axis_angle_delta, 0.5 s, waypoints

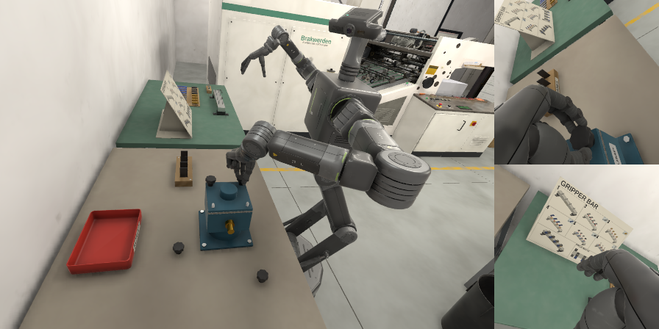R 331 -385 365, 0 0 -100, 100 0 0, 96, tips 15 -12 123, 21 106 124, 4 106 125, -13 107 122, -28 104 102. L 344 316 184, 0 0 -100, -39 92 0, 23, tips 14 -26 124, 24 -65 126, 6 -65 125, -10 -41 57, -21 -40 52. Base. Camera 373 946 641, -5 -84 -54, -99 -2 13

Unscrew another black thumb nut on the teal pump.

right position: 0.0 0.0 0.0; rotation: -0.76 -0.64 -0.09 0.1
left position: -0.2 0.0 0.0; rotation: 0.01 -0.01 1.00 49.7; gripper: 0.8; thumb: 0.4 -2.0 -0.6; index: -0.2 1.2 -0.3; middle: 0.0 1.0 -0.4; ring: -0.1 -0.1 -0.1; little: 0.0 0.0 0.0
base: 0.0 0.0 0.0
